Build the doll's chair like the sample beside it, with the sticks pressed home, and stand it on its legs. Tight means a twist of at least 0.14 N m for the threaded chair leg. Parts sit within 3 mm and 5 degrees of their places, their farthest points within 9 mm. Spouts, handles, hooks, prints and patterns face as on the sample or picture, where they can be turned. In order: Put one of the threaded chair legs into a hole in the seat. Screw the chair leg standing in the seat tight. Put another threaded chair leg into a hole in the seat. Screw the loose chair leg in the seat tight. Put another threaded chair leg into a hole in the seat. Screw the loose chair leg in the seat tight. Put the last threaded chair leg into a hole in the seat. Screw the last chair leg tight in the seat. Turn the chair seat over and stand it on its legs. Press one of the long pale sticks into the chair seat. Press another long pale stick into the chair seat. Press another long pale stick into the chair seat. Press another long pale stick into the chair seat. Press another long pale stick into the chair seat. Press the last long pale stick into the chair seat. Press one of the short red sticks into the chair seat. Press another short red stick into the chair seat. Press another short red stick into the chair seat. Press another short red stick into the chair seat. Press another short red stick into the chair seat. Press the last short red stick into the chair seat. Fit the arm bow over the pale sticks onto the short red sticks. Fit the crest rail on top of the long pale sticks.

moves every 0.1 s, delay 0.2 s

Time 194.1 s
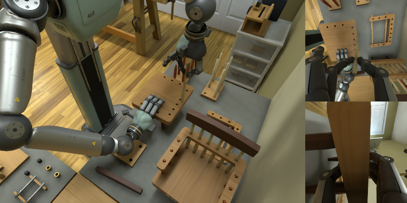C552 R513674384553498585499400499020t500481644i523519646m500518646r477518646e417615317 L537625381498600503572503430003t500510644i523418644m500490646r477418644e538533452

L482499482500492500500e482503481
L492499493
L498499500499499500500
L500499502
hold
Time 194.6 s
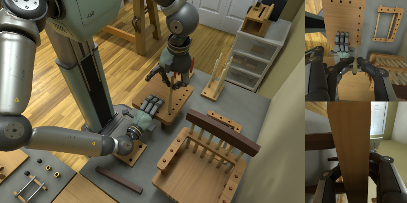C552 R513674384553498585499400499020t500481644i523519646m500518646r477518646e417615317 L524625367497600503584504446003t500510644i523418644m500490646r477418644e528536439

hold
L501501504
L502504507
L502508506
L501510503
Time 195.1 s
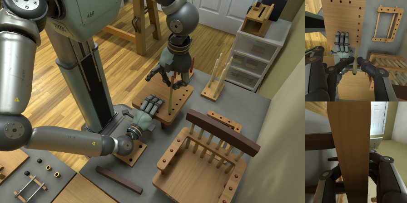C552 R513674384553498585499400499020t500481644i523519646m500518646r477518646e417615317 L524626367497600502584504446003t500510644i523418644m500490646r477418644e529536439

L500511501
L500511501
L500506502
hold
hold
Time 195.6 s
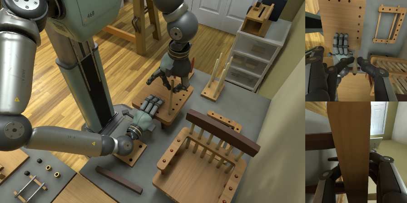C552 R513674384553498585499400499019t500481644i523519646m500518646r477518646e417615317 L524631368497600503584504446003t500510644i523418644m500490646r477418644e531539439

L500500502t500490496m500517492
L500501501t500497499m500506498
L500503501t500501500m500499500
L499504501
L499505502t500501500
L500507502m500500499
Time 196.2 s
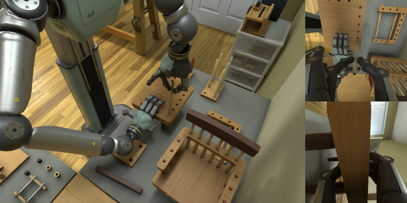C552 R513674384553498585499400499019t500481644i523519646m500518646r477518646e417615317 L525632368497600502584504446005t500511645i523418644m500488647r477418644e531539439

L500510502499500499500t500503500m500498500
L500514502498499498500t500508500i500493496m500493500r500493496
L500518502498499498500t500509499i500489493m500493500r500489493
L500521502t500506500i500485490m500496500r500485490
L500519502499500499500i500487490r500487490
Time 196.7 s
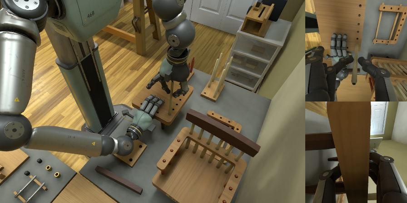C552 R513674384553498585499400499019t500481644i523519646m500518646r477518646e417615317 L524637368498600501584502446012t500515645i523417643m500485646r477417643e533542439

L500517502
Rt500527487m500480491r500479491 L500513501
L500512502i500496496r500496496
L500514502i500496497r500496497
L500514502
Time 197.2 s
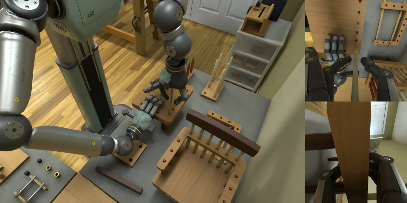C552 R513674384553498585499400499020t500481644i523519646m500518646r477518646e417615317 L525646368500600499585500447021t500520645i523403634m500481646r477403634e535547438

L499514503
Li500496496r500496496
hold
Li500496496r500496496
Li500496496r500496496
L499511503i500496496r500496496
L499506503
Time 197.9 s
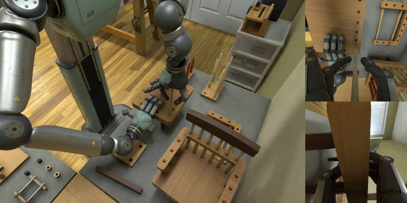C552 R513674384553498585499400499019t500481644i523519646m500518646r477518646e417616317 L525646368499600499585500447021t500520645i523401633m500481646r477401633e535548438

L499496503
L499483503
L499466502i500496496r500496496e492478505
L499455502
L502455505
L508463509i500496496r500496496
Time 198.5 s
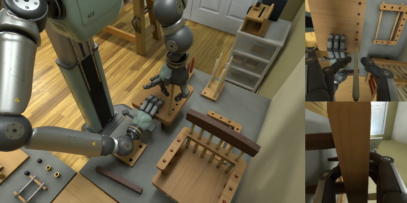C552 R513674384553498585499400499020t500481644i523519646m500518646r477518646e417615317 L525641368499600500584501447021t500520645i523402633m500481646r477402633e534542440

L520479516
L530496524
L539510531
L544518535i500494494r500494494
L545521537
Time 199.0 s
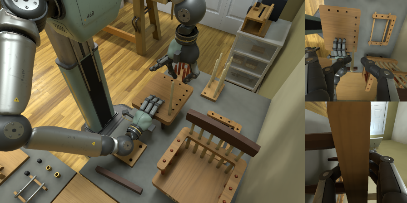C552 R513674384553498585499400499020t500481644i523518646m500518646r477518646e417615317 L531623373500600500584500446021t500520645i523402633m500481646r477402633e535534448

L545521537i500496496r500496496e521508528
L545521537i500496496r500496496
L545520536
L546521537i500496496r500496496
L545520536
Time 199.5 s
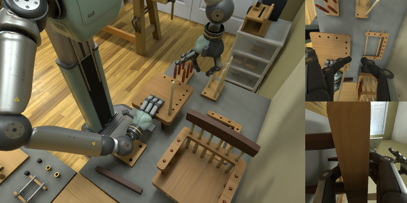C552 R513674384553498585499400499019t500481644i523518646m500518646r477518646e417615317 L557634394499600500584500446021t500520645i523402633m500481646r477402633e548538465

L542519534
L538517531e512517517
L529513524i500496496r500496496e509515512
L518508516e505509505
L508503507e502504500
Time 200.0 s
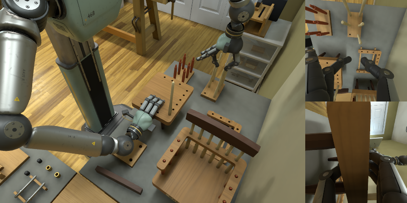C552 R513674384553498585499400499019t500481644i523519646m500518646r477518646e417615317 L580645412499600499584500446021t500520645i523402633m500481646r477402633e556545478

Le501503498
Li500496496r500496496
hold
L499500501500501500500
L499504501
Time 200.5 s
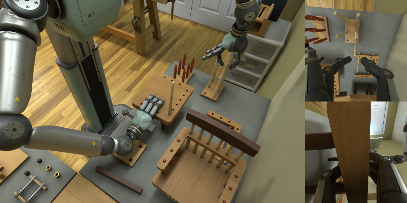C552 R513674384553498585499400499019t500481644i523519646m500518646r477518646e417615317 L585648416499600500584500446021t500520645i523402633m500481646r477402633e558548481

L499509501i500496496r500496496e504512497
L499517501e506518498
L499523502e505518495
L499525502501500499500e504517495
L499525502t500499500i500495495m500501500r500495495e503516494
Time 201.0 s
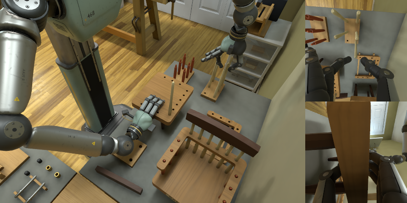C552 R513674384553498585499400499019t500481644i523519646m500518646r477518646e417615317 L585652416499600500584500446021t500520645i523403634m500481646r477403634e559552481

L499519501t500495500m500504500
L499512501
L499505501t500495500m500504500
Lt500495500m500504500
L499500501t500495500m500504500
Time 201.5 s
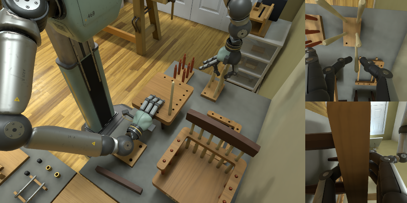C552 R513674384553498585499400499019t500481644i523519646m500518646r477518646e417615317 L585663417500600501584500446017t500518645i523402633m500483646r477402633e561558479

Lt500495500m500504500
Lt500495500m500504500
L500499501t500498499m500504498
L500496501t500493496i500498498m500513494r500498498
L500492501t500488494i500501501m500520490r500501501
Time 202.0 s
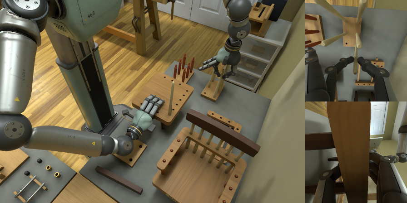C552 R513674384553498585499400499019t500481644i523519646m500518646r477518646e417615317 L584664417500600501584500446006t500512645i523402633m500488647r477402633e561559479

L499484501t500487494i500504503m500521490r500504503
L499476501t500487494i500505504r500505504
L500466501i500505504r500505504
Ri500479491 L499460500i500505503r500505503
L495459498i500503502r500503502
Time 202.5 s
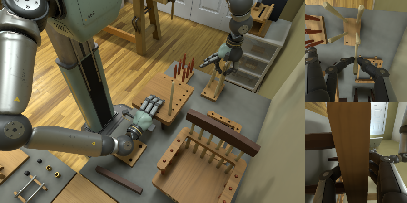C552 R513674384553498585499400499019t500481644i523519646m500518646r477518646e417615317 L584657417500600501584500446003t500511644i523406637m500490646r477406637e560555480

L490461495i500503502r500503502
L480466488500500501500i500504502r500504502
L469475480e490484485
L458481473501500501500
L452485470i500504502r500504502e485485472
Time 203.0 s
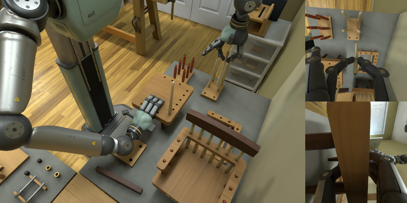C552 R513674384553498585499400499019t500481644i523518646m500518646r477518646e417615317 L580637414500600500584500446003t500511644i523413641m500490646r477413641e556544481

L450487468501500501500e483485471
L450487468500500502500i500505502r500505502e483489470
L449487468500501502500e481490469
L450487469i500503501r500503501e476487468
L451487469500500501500e475490468
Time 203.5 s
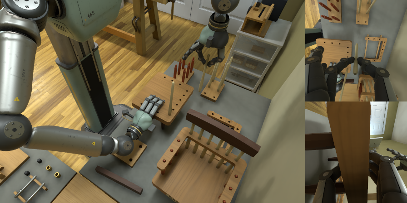C552 R513674384553498585499400499019t500481644i523518646m500518646r477518646e417615317 L555628397498600502584502446003t500511644i523419644m500490646r477419644e548536467

L453488471e477496469
L460494475500500501500e481501473
L469501481
L482506490500500501500
L493507497
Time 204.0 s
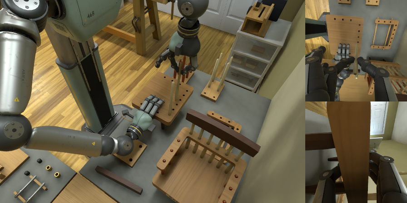C552 R513674384553498585499400499019t500481644i523518646m500518646r477518646e417615317 L530622380497600503584504445003t500511644i523421644m500490646r477421644e536532451

L498505500
hold
hold
hold
L504500500
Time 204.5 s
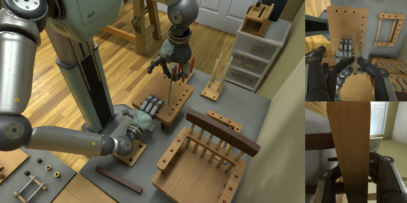C552 R513674384553498585499400499019t500481644i523518646m500518646r477518646e417615317 L525625376496600503584505445003t500511644i523421644m500490646r477421644e534534447

L509501497
L511502496
L510503497
L506506499
L502509500
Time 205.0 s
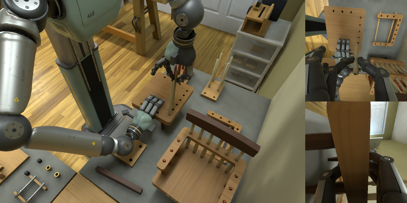C552 R513674384553498585499400499019t500481644i523518646m500518646r477518646e417615317 L528626375496600503584505445003t500511644i523421644m500490646r477421644e534534446

L500511501
L500511502
L500506502
hold
hold
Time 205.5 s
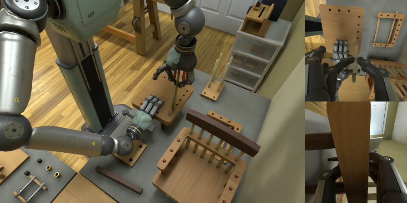C552 R513674384553498585499400499019t500481644i523518646m500518646r477518646e417615317 L529631374496600503584505445003t500511644i523421644m500490646r477421644e535538445

L499500501t500490495m500515493
L500501501t500496499m500505498
L500503502t500501500m500499500
L500504502
L500505502t500501500
L499507501t500501500m500500499
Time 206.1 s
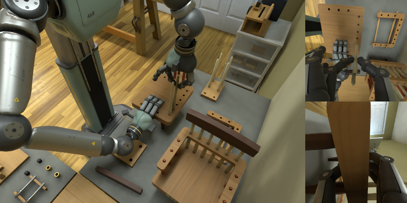C552 R513674384553498585499400499019t500481644i523518646m500518646r477518646e417615317 L529632374496600503584505445006t500512645i523421644m500488646r477421644e536538445

L499511502499500499500t500503500m500497500
L499514502498500498500t500507500i500490495m500493501r500490495
L499518503498500498500t500507500i500484491r500484491
L498521503498500498500t500506500i500484490r500484490
L498520502i500487491r500487491
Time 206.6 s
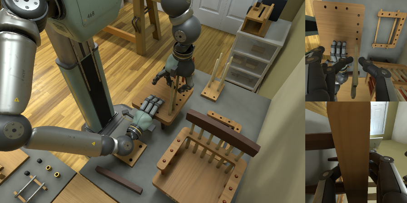C552 R513674384553498585499400499019t500481644i523518646m500518646r477518646e417615317 L529638374498600501584502445014t500516645i523416642m500484646r477416642e537541444

L499517502i500491493r500491493
L500513501i500494495m500499500r500494495
L500512502
L499514502i500498498r500498498
L499515502
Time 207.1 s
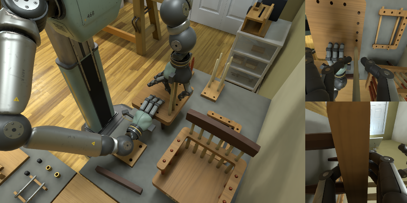C552 R513673384554499584499400499019t500481644i523518646m500518646r477518646e417615317 L529646374500600499584500445021t500520645i523399630m500482646r477399630e539546444

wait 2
L499512503
L499507503e496499496
L499496503e495494498
L499483502e494489500
L499466501
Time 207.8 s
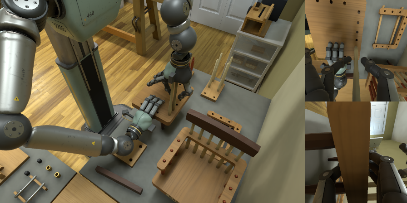C552 R513674384553498585499400499019t500481644i523518646m500518646r477518646e417616317 L528646374499600499584500445022t500521645i523398629m500481646r477398629e539545444

Rt500526488m500480492r500479491 L500455503
L503455506500501500500
L508462511500502500500
L517480520500505500500
L527498530500508500500
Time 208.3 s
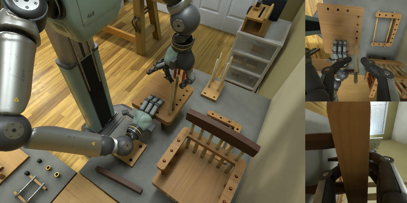C552 R513673384553498585499400499020t500481644i523518646m500518646r477518646e417615317 L528631375500600500584500445022t500521645i523398629m500481646r477398629e536535448

L535511539500509500500
L539517544500510500500e521502535
L539520546501511500500
L538520545501512500500
L538521545500511500500
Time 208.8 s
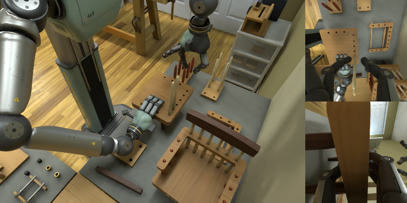C552 R513674384553498585499400499020t500481645i523518646m500518646r477518646e417615317 L544628392500600500575500433022t500521645i523398629m500481646r477398629e544532464

L539521545500511500500
L540521545500511500500e516515533
L538520543500511500500e517523534
L536520542500511499500e515525532
L532517538501509499500e510518526
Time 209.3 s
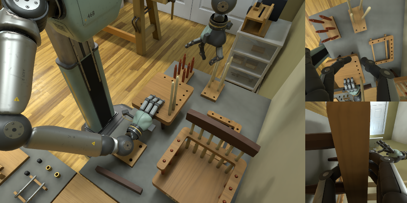C552 R513673384553499585499400499020t500481645i523518646m500518646r477518646e417615317 L565639416499600500558500419022t500521645i523398629m500481646r477398629e554537484

L524512529501507500500e507515518
L515508518500505500500e505514512
L507504508e503509505
hold
hold
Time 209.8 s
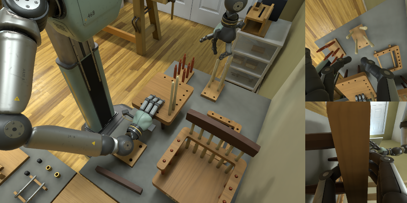C552 R513673384553499585499400499020t500481645i523518646m500518646r477518646e417615317 L579647433499600500546501411022t500521645i523398629m500481646r477398629e559548499

hold
L499500501
hold
L500504501
L500509500
